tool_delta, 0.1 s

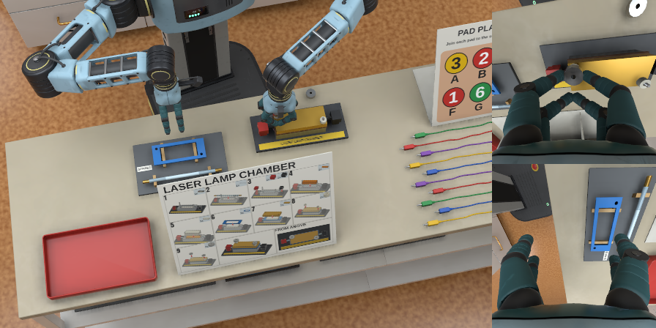R -218 1690 872, 0 100 -1, 16 -1 -99, 112, tips 19 -66 131, 19 66 131, -19 66 131, -19 -66 131. L 65 1728 859, -1 100 0, 100 1 6, 21, tips 18 18 131, 19 -20 131, -19 -7 127, -19 4 127. Base. Camera 2625, -1 92 39, 100 1 0

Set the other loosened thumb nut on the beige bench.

R500500500t500500500i500500500m500500500r500500500 L501508499500500451485t500483493i500525489m500512495r500488493 B500500500
